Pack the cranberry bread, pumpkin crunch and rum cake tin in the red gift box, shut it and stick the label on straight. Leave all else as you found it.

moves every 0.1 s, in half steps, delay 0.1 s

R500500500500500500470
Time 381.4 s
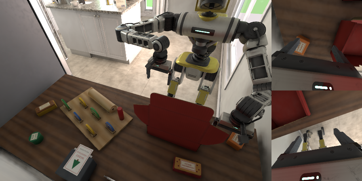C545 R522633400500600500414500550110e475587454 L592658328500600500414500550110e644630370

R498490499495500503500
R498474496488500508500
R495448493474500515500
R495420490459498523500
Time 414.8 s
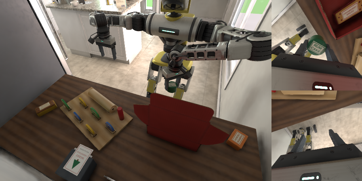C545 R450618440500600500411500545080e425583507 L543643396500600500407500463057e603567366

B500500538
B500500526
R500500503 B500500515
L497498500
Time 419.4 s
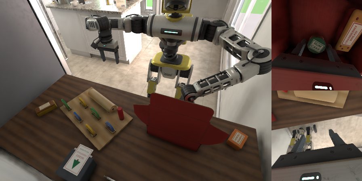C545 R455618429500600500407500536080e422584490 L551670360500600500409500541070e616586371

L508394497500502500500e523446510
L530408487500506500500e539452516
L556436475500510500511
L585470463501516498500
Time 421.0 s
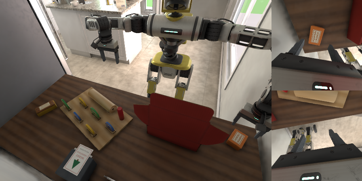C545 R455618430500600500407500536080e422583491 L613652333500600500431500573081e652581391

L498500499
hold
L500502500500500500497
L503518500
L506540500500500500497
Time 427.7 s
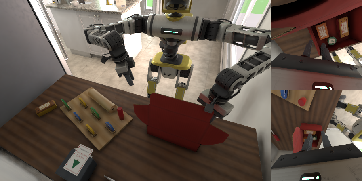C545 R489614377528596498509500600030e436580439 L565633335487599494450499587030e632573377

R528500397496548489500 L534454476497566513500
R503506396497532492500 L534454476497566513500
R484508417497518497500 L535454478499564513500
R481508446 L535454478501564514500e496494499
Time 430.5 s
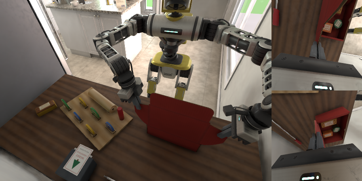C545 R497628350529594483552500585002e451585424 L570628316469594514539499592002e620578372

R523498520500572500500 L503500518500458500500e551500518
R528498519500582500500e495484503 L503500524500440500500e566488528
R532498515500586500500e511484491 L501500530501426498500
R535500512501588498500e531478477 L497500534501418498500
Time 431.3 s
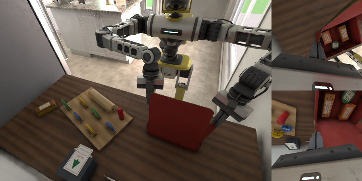C545 R509628355493594467598500479002e455577421 L569628327472594481443500582002e641575382

R521500491500552500500 L473500522501412498500
R505500497500512500500 L471500518500418500500e460474482
R486500504500464500500 L481500510500448500500e469478487
R474500509500430500500 L495500503500488500500
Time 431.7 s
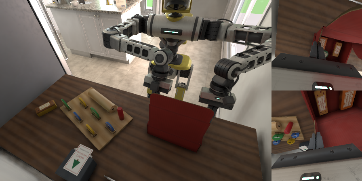C545 R512628354485594470589500455002e465576416 L564628331489594468406500534002e636570380

R474500509500430500500 L511500494502536501500
R481500507500448500534 L525500487502570501500
R492500503500472500500 L526500485500568500500
R499494502 L518500489500550500534
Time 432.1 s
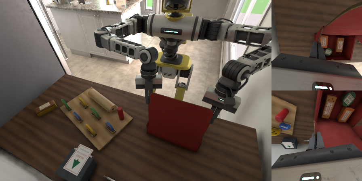C545 R507628356500594466600500499020e454578422 L567628329479594474421500562002e639572382

R495472509500496500500 L509500492500528500500
R493448518497490500500 L504496498
R490440515487478497500 L509472505500504500500
R488446505476468495500 L518446507498510499500e511480512
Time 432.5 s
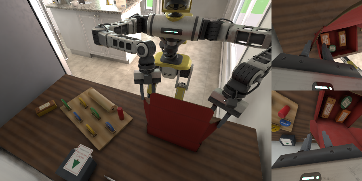C545 R505619358504593462600499510036e449575427 L569625329474594478434499575036e642573383

R485462493465460491500 L521442503496528499500
R486476483459456489497 L521452494494542500532
R486484480459454483500 L517472483492554501500
R489484482459454480500 L514486478489562501500
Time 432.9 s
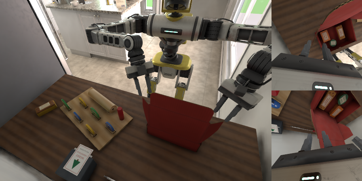C545 R503612356524580445593498537033e440578435 L573615328469593481454502589054e644571385

R489482485460454476500 L511494478489564504500
R489480488463452473500 L510494477489566504500
R489480488465454470500 L510494477488566505500e484502488
R488478490467454468500 L511494478489566506500
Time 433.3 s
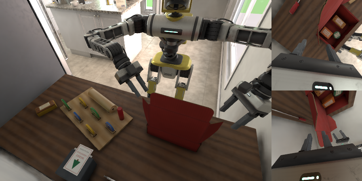C545 R500608353558555440574497567033e432590446 L576614323460591491500509600068e643574384

R488478492469454465500 L514492478491564508500
R492478491470454464500 L513494479492564509500
R513482476477464472500 L513494479494566510500
R536488462484478481500 L510498479494564510500
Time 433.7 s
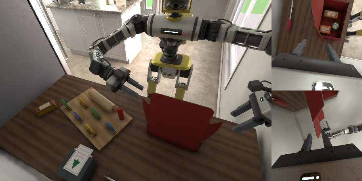C545 R498604351586524455547498588033e435606446 L578612319453588507546517587068e636575380

R535494469494490492500 L496518483495552509500
R517500486 L482542487495536506500
R504500495500500500500 L468558494497520503500
R501500498 L466560497e478518492
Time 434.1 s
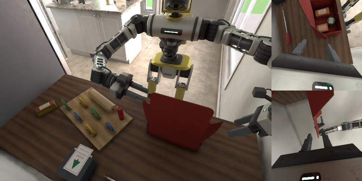C545 R504603346590518460541499591033e442610437 L576618315453586521571523566068e623578373

L479538497e493508499
L493512499
hold
hold
L498502499
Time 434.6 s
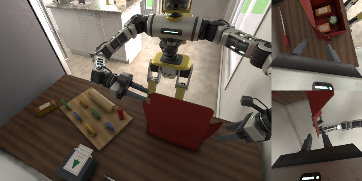C545 R504603345590517460541499591033e443610437 L572624315453586521572523565068e620581372

hold
hold
hold
R508500497
R521500491
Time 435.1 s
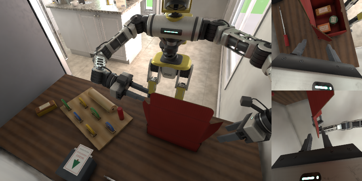C545 R504603345590518460541499591033e443609437 L572625315453586521572523565068e620581372

R539500486499500502500
R548500481
R537500485
R521500491498502499467
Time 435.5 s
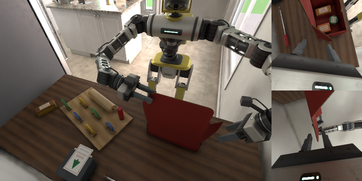C545 R512603342590518460541500591033e446609433 L572625315453586521572523565068e620581372

R508500497
R503500500500500500500
hold
R500500500499500502500
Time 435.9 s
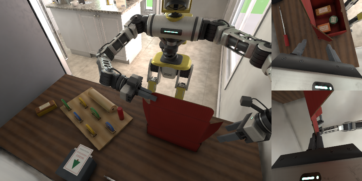C545 R514603342590517459541500591002e447610432 L572625315453586521572523565068e620581372

R502500504490500505500
R503500508480500511500
R507502514463500518500
R510506519449500525500
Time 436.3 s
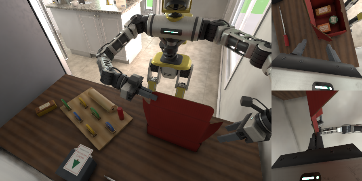C545 R514603343589517458541513590002e447610433 L572625315453586521572523565068e620581372

R510510522440502527500
R510514522434502530500
R509520521431502533500
R509522521429502533500
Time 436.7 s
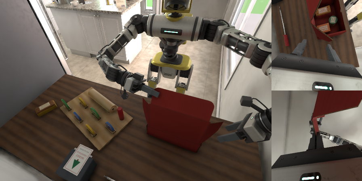C545 R517605348586514450534558574002e444616439 L572625315453586521572523565068e620581372

R507526517429500533500
R505528512429500533500
R505530510430500532500
R503528505437500530500
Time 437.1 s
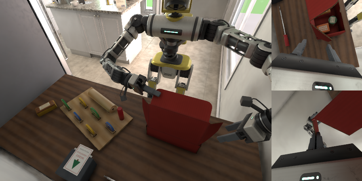C545 R518610352583506445515593533002e446626445 L572625315453586521572523565068e620581372

R503516503463500518500
R501502498496502502500
R498484493534502485500
R497474492560500473500e470446479
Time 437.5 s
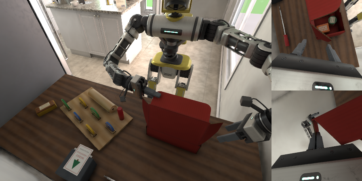C545 R519613352583503444508598517002e449632448 L572625315453586521572523565068e620581372

R495474490559500472500
R497482492544500480536
R498490496522500490500
hold
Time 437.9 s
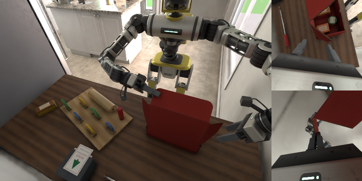C545 R518608350584510447523582552020e445623444 L572625315453586521572523565068e620581372

R500500500500502500500
R495500503503502500500
R471498512508500497500
R446494522518500497500
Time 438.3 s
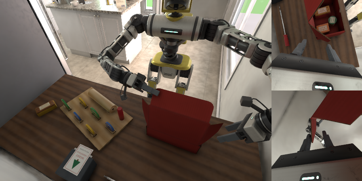C545 R517608351584511446525580555038e444622444 L572625315453586521572523565068e620581372

R442494527529502512500
R454494526539504528530
R465496522544504538500
R469496523546506545500
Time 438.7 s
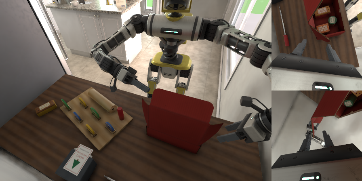C545 R506606356580534450517568572056e436611448 L572625315453586521572523565068e620581372

R469496523546506548500
R468494525546508548500
R469496523544506546500
R470500519543506542500
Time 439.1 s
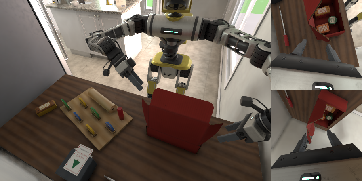C545 R499605361558573465501543590068e434592442 L572625315453586521572523565068e620581372

R477520502534504534500
R486544480523502525500
R494572455514502515500
R501584440
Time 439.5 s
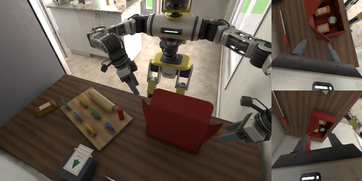C545 R494612360538591482496521598068e441582432 L572625315453586521572523565068e620581372

R504570450
R502544467
R500522484
hold
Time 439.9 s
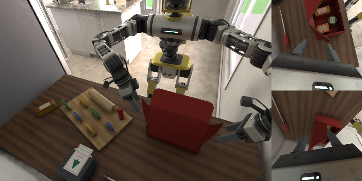C545 R495625350537591483497519598068e448587426 L572625315453586521572523565068e620581372

R501500498500500500500
hold
hold
R511500502 L494502510
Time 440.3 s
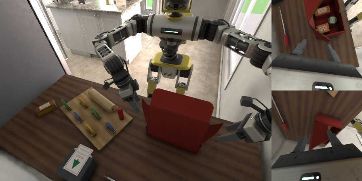C545 R495625350537591483497519598068e449588425 L572625315453586521572523565068e620581372

R521502503 L487502518
R529502504 L485502524
R529502504 L485502524
R527500502 L487500524
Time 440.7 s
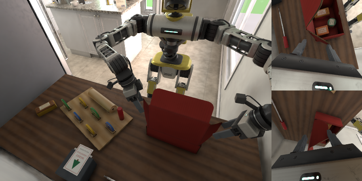C545 R500625351537591483496519598068e450588425 L569625320453586521572523565068e625581374

R524500503 L487500521
R526500501 L484500518
R525500498 L481500518
R531500492 L474500517
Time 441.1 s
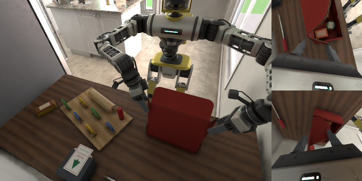C545 R505625351537591483496519598068e451588423 L566625323453586521572523565068e627581374

R532500488 L470502516
R529504494 L476506519
R523508504 L487508524
R521512516 L499510526
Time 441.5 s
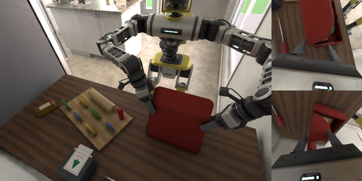C545 R511626350537591483496519598068e455588421 L561626327453586521572523565068e628581375

R516516522 L507514525
R513520525 L510518525
R512524526 L510522525
R512526526 L510524525
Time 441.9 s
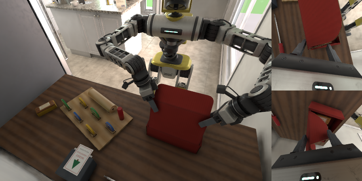C545 R514629354537591483497520598069e454590422 L563629333453586521572523565068e633583377

R510530525 L512528523
R510534525 L513530522e521502513
R506536524 L511532520
R504538522 L511534518
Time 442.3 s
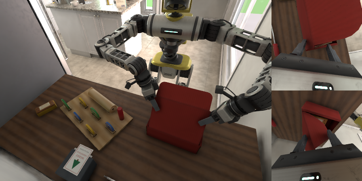C545 R516635360537591482497520598069e451593424 L565635338453586521572523565068e638584380

R503542521 L514538515
R501542517 L512538510
R501540511 L508536509500500500500
R501532508 L505528507
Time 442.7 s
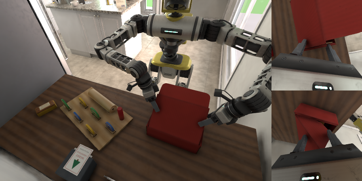C545 R517643364537591482496520598068e449597427 L568643341453586521572523565068e642587382

R499520504 L503520503
R499510502 L502512501
hold
hold
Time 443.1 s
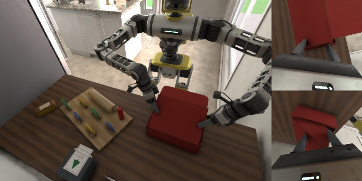C545 R517646365537591483496520598068e448599427 L569646341453586521572524565068e643588383

hold
hold
R499484502
R498460506
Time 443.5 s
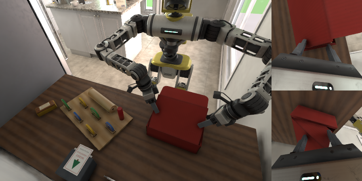C545 R517645365537591483496519598068e448598427 L568647341453586521572524565068e643588383

R498428511
R504410517501504498500e493452499
R536424507505516494500e514458483
R575452493509530489507e536470468
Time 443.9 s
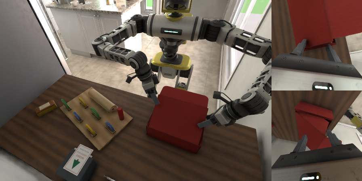C545 R518630367537591482500519598068e447592428 L569647341453586521572524565068e643588383

R605480483513540488500e563482452 Le500504500
R616494479513546488500e574496451
R606504478510542488500e574500458
R583518484508532488500 L500498497
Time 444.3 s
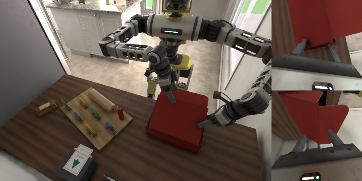C545 R540626364540589479530509595075e459588419 L569647341453586521572524565068e643588383

R546530487504518493500 L497488482
R515542492 L493474465
R500536494500502500500 L479460442
R500524497 L460460431
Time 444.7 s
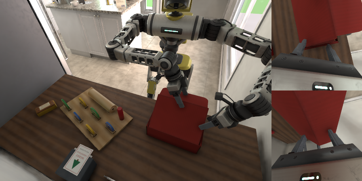C545 R549633362541588477541504591075e467591415 L568643336453586521572523565068e640587381

R500514497 L429486441
L402518460500500500460
L386536473500500500460
L383540476498500499460e382518480
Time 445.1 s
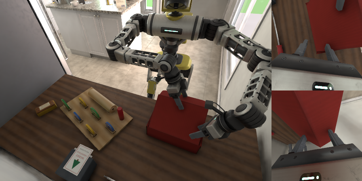C545 R549635362541589478541504591075e467592415 L551642325453586522572523565044e621588372

L401546483498500499470e390520489
L421550490e414526502
L455558503499498502500e455530503
L481562516e496530505
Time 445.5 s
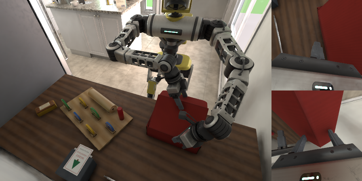C545 R549635362541589477541504591075e467593415 L531652322454586522573523565000e598593369

L499546520
L504530520
L505514515
L504506511
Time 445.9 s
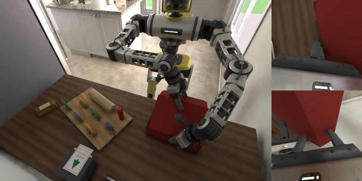C545 R549635361541589477541504591075e467593415 L530661326453586521572523565000e599598370

hold
hold
hold
R498506496
R498510493
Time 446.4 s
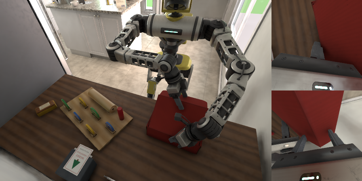C545 R549635361541588477541504591075e467593415 L531661327453586521572524565000e601598370

R496518486500502500500
R494522482
R494524479
R493522478
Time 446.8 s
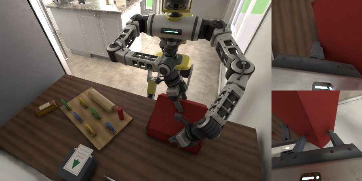C545 R548638360541589478542503591076e468594415 L531661327453586521572524565000e601598370

R493522481
R493522483
R493522483
R493524483
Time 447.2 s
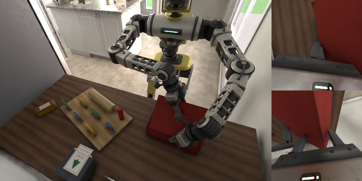C545 R547642356541589478542503591076e469596415 L531661327453586521572524565000e601598370

R498524493
R502524501
R503526508
R505524510
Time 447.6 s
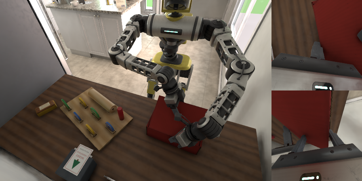C545 R547646356540588476542505591076e469599415 L531661327453586521572524565000e601598370

R503518508
R503512505
hold
R502508504504500498500
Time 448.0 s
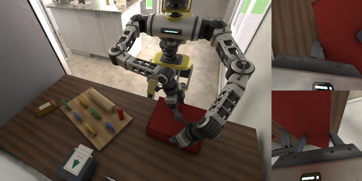C545 R547648357540588475542506590077e469599415 L531661327453586521572524565000e601598370

hold
hold
R502516510504500498531
R504524517
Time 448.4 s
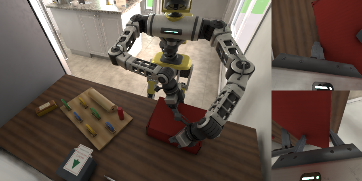C545 R547648357540588475542506590079e469599415 L531661327453586521572524565000e601598370

R504530514
R504534511
R501534508
R500530506
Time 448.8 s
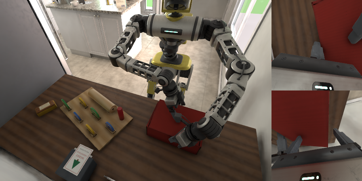C545 R548654359541588476542506591108e468602416 L531661327453586521572524565000e601598370

R499520504
R500512503
hold
hold
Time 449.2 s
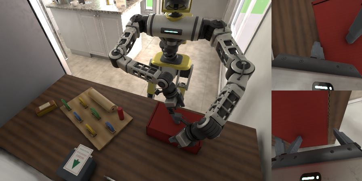C545 R548657360541588476542505591108e468604416 L531661327453586521572524565000e601598370

R499506502
hold
R500502503 L501498498
R498488506 L509484492
R495466509503500500500 L523462483
R492428509 L542436473
